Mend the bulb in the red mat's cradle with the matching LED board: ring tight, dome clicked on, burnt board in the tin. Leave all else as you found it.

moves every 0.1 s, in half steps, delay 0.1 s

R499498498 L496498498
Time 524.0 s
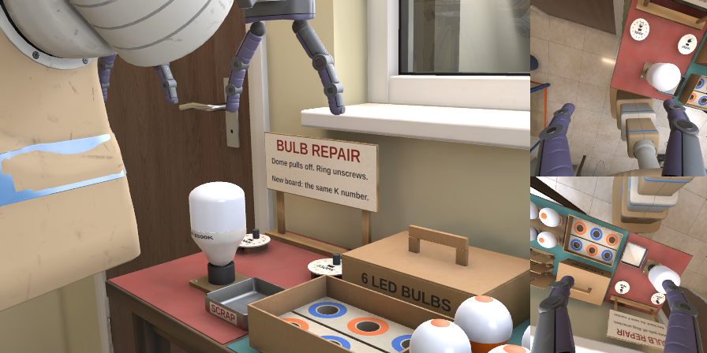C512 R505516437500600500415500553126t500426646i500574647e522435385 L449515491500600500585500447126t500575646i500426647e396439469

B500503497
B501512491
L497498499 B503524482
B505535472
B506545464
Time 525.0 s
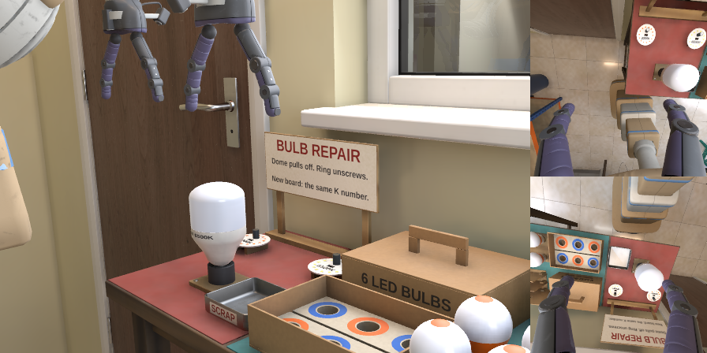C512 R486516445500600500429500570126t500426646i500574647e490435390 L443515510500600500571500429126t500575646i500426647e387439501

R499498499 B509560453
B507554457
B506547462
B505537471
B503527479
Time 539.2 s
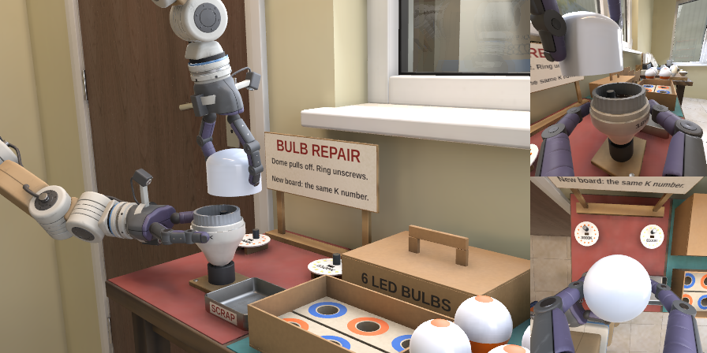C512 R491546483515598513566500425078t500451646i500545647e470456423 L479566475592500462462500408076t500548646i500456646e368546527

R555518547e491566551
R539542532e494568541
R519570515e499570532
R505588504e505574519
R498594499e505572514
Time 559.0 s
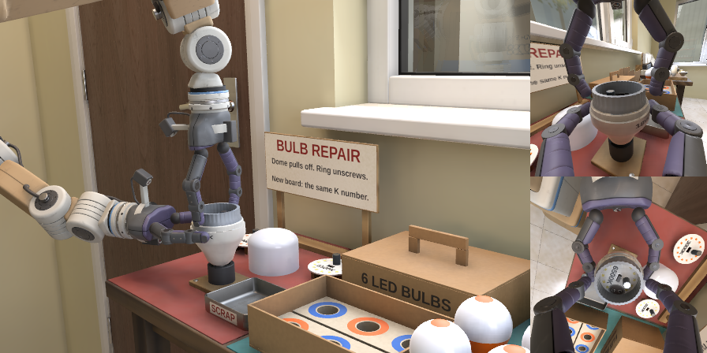C512 R480558474501600498544501590076t500454646i500546647e476469424 L479566475592500461461500408076t500548646i500456646e368546527

Rt500505500i500490500
R497496498501498498500t500504500i500492499
R497498498501492498500t500515498i500478496
R498498499500468500500t500525495i500465491
R498496499499440502500t500525494i500465490
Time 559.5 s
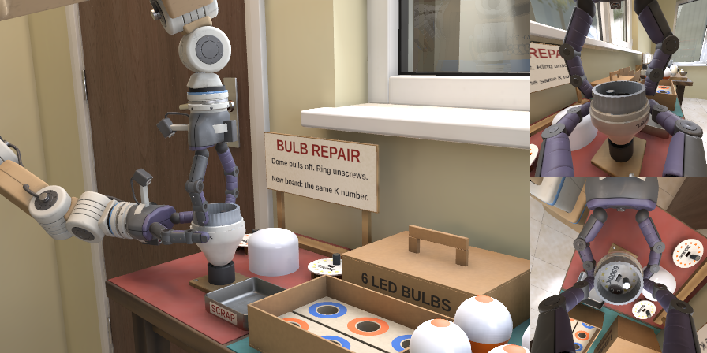C512 R480559474501600499536500593064t500460646i500540647e476469424 L479566475592500462462500408076t500548646i500456646e368546527

R498496499499414502500t500527493i500462489
R497496498499398502500t500527493
R497496498499392502500e487478508
R498496499500394500500
R498496499500392500500
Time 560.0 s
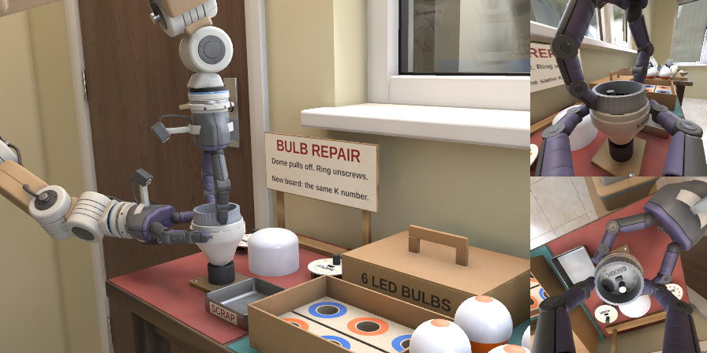C512 R480558474501600499452502588063t500461646i500540647e473464425 L479566475592500462462500408076t500548646i500456646e368546527

R497496498499394502500
R497496498497392500500e492496507
R497496498497392500500
R497496498499392502500e500506503
R498496499499392502500
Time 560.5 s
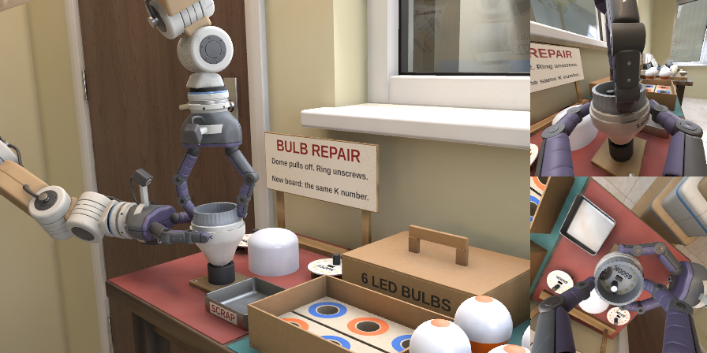C512 R480558474501600498400501507063t500461646i500540647e472462425 L479566475592500462462501408076t500548646i500456646e368546527

R498496499499390502500e500504503
R497496498500390500500e503508502
R497496498500392500500
R498496496499392502500e498500503
R498496496497390500500e500506503
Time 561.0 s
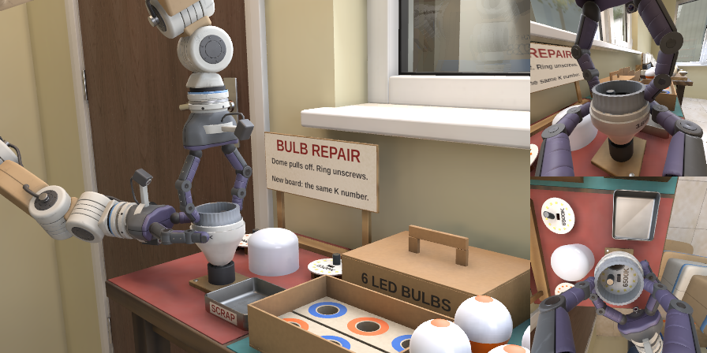C512 R480558474501600499441500419063t500461646i500540647e472461425 L479566475592500462462501408076t500548646i500456646e368546527

R497496498497392500500e499506504
R497496498499392502500
R500496497499390502500e499500502
R500496497499392502500e503506500
R498498499499394502500e500506503
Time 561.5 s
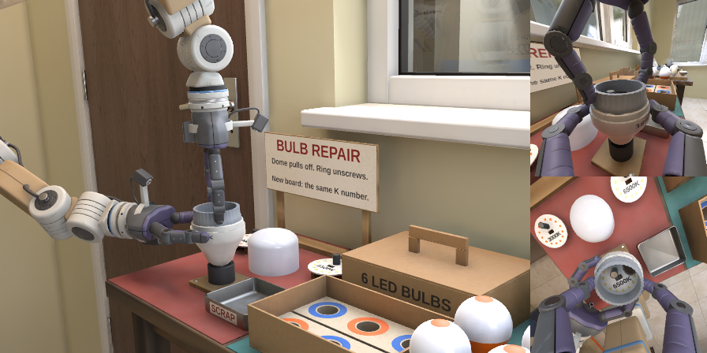C512 R480558474501600499538498407063t500461646i500540647e472461425 L479566475592500462462501408076t500548646i500456646e368546527

R498498499500408500500e499504504
R498496499500426500500
R497490498500460500500e499500502
R497484498500494500500
R498482499500534500500
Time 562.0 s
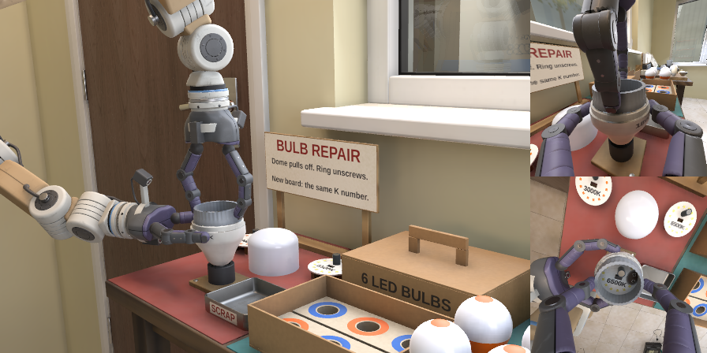C512 R480557474501600499585499448063t500461646i500540647e472461425 L479566475592500462462500408076t500548646i500456646e368546527

R498482499501558498500
R498488499501544498500
R497494498500516500500
hold
hold
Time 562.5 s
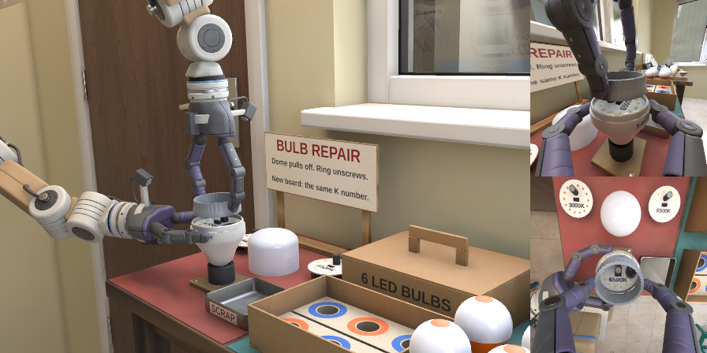C512 R480554474501600499566498425063t500461646i500540647e472461424 L479566475592500461461500408076t500548646i500456646e368546527

R498498499
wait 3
R512490494
R530484487
R559486479
R582492472502500501500
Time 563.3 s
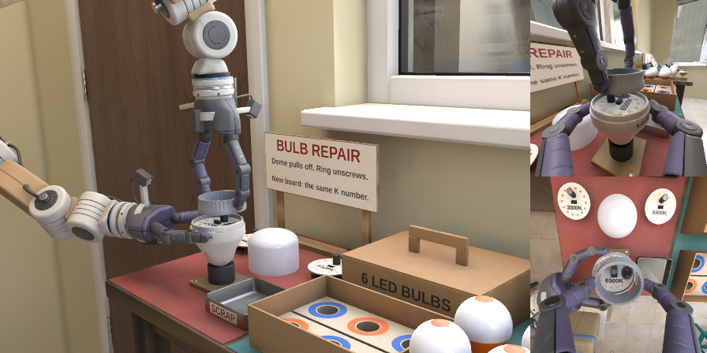C512 R485553472501600499566498425063t500461646i500540647e474460422 L479566475592500461461500408076t500548646i500456646e368546527

R594498469e520532490
R591506469e518544499
R568532476e513554510
R539562485e510564513
R516588492
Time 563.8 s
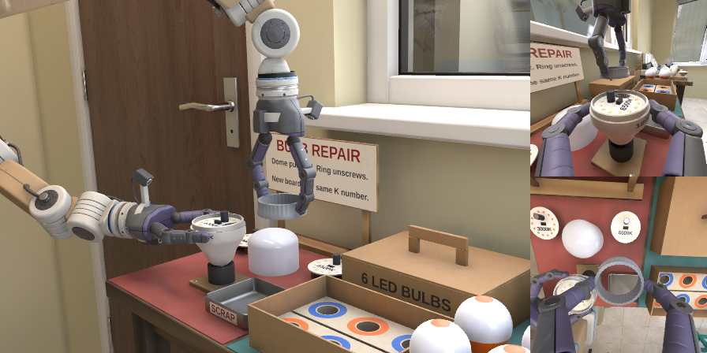C512 R507558466500600500566500425063t500461646i500540647e478472421 L479566475592500462462500408076t500548646i500456646e368546527

R502596497
R496588499
R496574499
R496552499e492554514
R497534498
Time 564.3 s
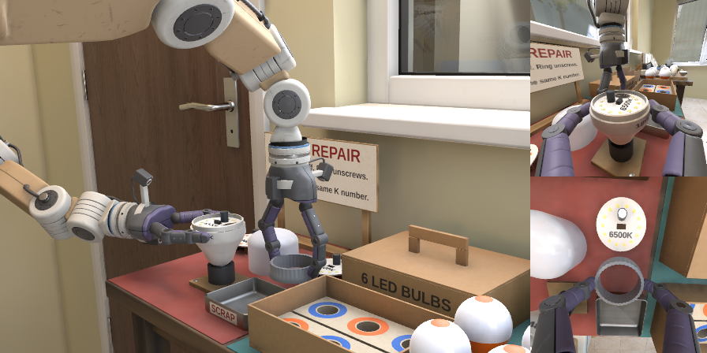C512 R508581465500600499566499425063t500461646i500540647e478488424 L479566475592500461461500408076t500548646i500456646e368546527

R497516498
hold
hold
R497496498t500520496i500470493
R497494498t500507499i500489499
Rt500499500i500501500
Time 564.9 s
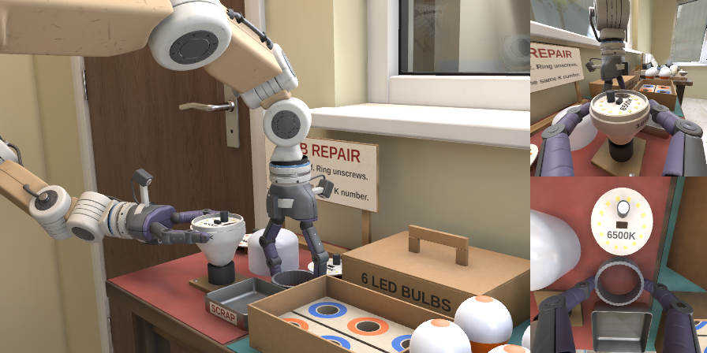C512 R508584465500600500566499425064t500461646i500541647e478490425 L479566475592500461461500408076t500548646i500456646e368546527

Rt500497500i500503500
Rt500495500i500505500
R497494498t500491500i500508500
R497482498t500493500i500506500
R496470499t500496500i500503500
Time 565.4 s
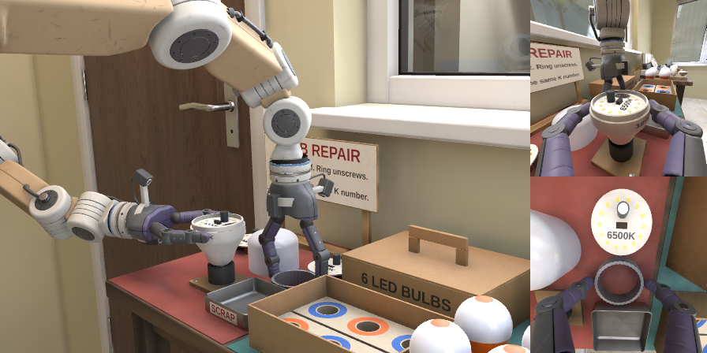C512 R508583465500600500566499425080t500452646i500548647e478489424 L479566475592500461461500408076t500548646i500456646e368546527

R497464498
R495468496i500499500
R497478498
hold
hold
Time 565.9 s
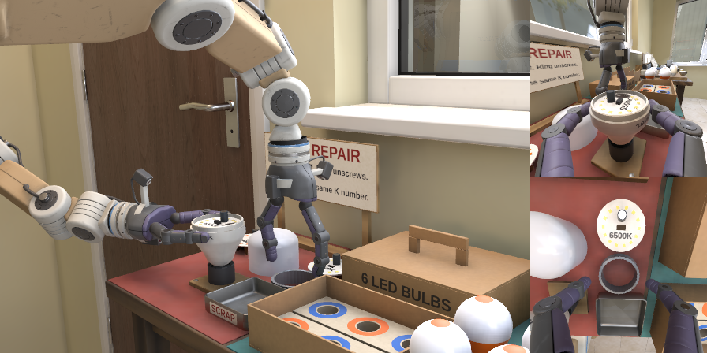C512 R508577465501600500566499425081t500451646i500548647e479484423 L479566475592500461461500408076t500548646i500456646e368546527

hold
hold
R495496496
hold
R495496496
hold
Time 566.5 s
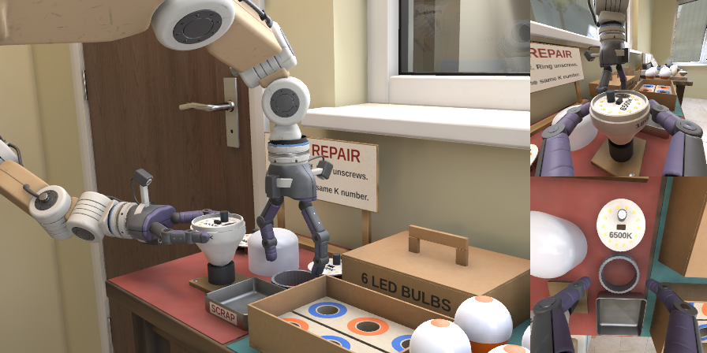C512 R508577465501600500566499425081t500451646i500548647e479484423 L479566475592500461461500408076t500548646i500456646e368546527

hold
R496478499t500505500i500494500
R496454499t500511500i500488500
R495430496t500511500
R495416496t500509500i500488500
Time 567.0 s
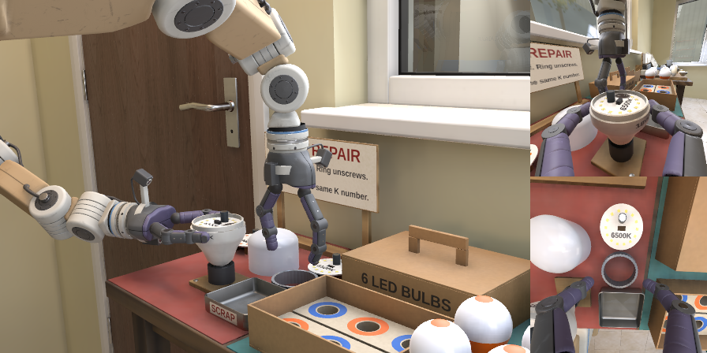C512 R508568465501600500566499425063t500460646i500539647e479478421 L479566475592500461461500408076t500548646i500456646e368546527

R490410500501502498500t500511500i500488500
R479416504504502498500t500511500i500489500
R455444513510500490500t500506499i500491498
R430472522515500481500t500503500i500496500
R417486530520500477500t500507498i500489497
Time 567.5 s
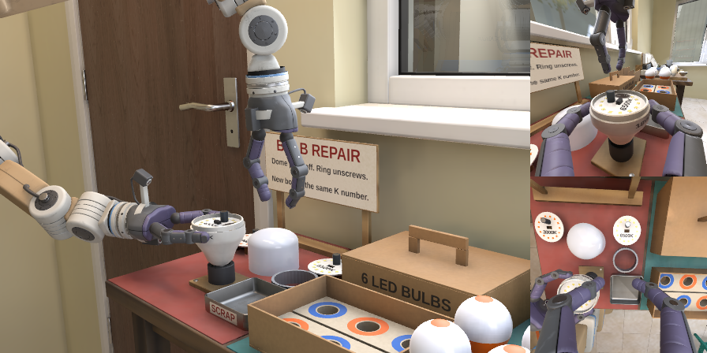C512 R499551468509599507566499425038t500471645i500526646e481466413 L479566475592500461461500408076t500548646i500456646e368546527

R412494533523500477500t500516496i500478493
R423498529520500480500t500503500i500494499
R439500521514498485500t500496502i500508502
R463512512507498490500
R485520503
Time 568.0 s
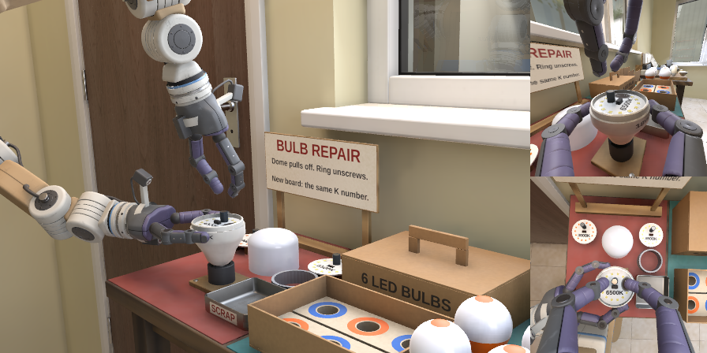C512 R482552476526594522566499425030t500475646i500522646e480466414 L479566475592500461461500408076t500548646i500456646e368546527

R493516500i500504501
hold
hold
hold
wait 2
R500496500
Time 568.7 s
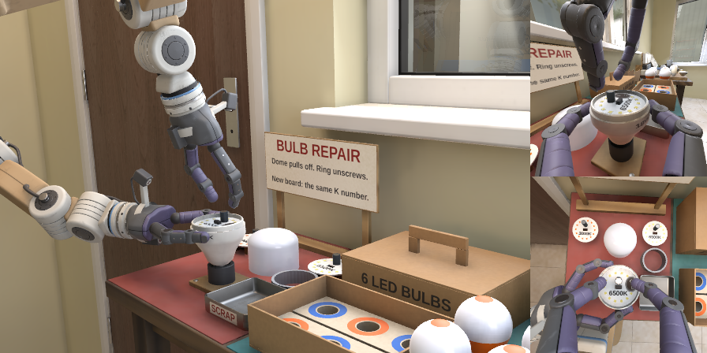C512 R482554476526594522566499425036t500474646i500526647e481467415 L479566475592500461461500408076t500548646i500456646e368546527

hold
hold
R498498499
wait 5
R497508498t500505500i500495500
R497520498
